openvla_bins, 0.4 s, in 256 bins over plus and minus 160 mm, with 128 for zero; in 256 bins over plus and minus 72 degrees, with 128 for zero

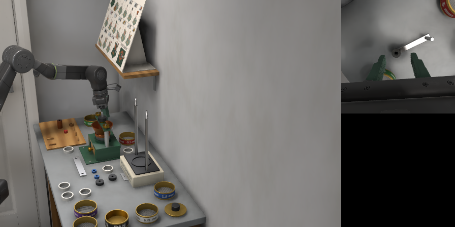R -309 19 2173, 15 90 41, 3 41 -91, 49. Base. Camera 989, 2 -91 -42

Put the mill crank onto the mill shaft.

129 133 134 128 128 127 114 128 128 128
